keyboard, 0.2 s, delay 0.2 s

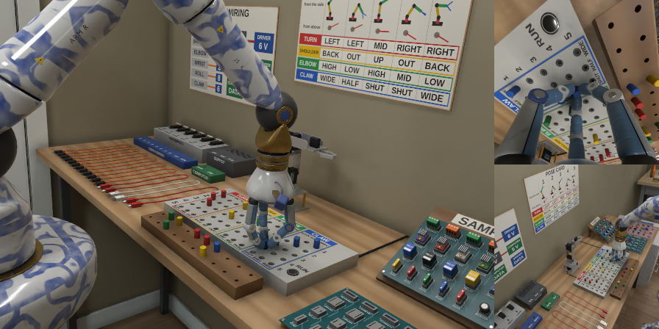R 62 397 801, 0 100 0, -93 0 35, 9, tips 0 -12 146, 11 6 146, -12 6 146. Base. Camera 415, 2 29 96, 100 -7 0

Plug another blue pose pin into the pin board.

> a1 r8 z11 thumb 0 -4 0 index 3 2 0 middle -3 2 0
